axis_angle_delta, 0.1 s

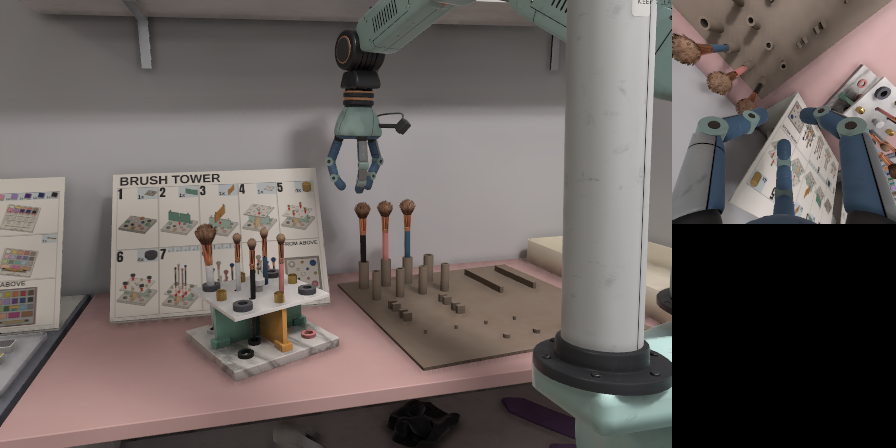R 611 217 243, 1 3 -100, -47 88 2, 42, tips 0 -29 147, 25 15 146, -26 15 147. Base. Camera -365 461 369, 96 -20 -20, -21 -98 -2

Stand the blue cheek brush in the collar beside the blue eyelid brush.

position: 2.2 -4.7 -0.2; rotation: -0.13 0.12 -0.98 4.9; gripper: 4.3; thumb: 0.0 0.0 0.0; index: 0.1 0.1 0.0; middle: 0.0 0.0 0.0
base: 0.0 0.0 0.0
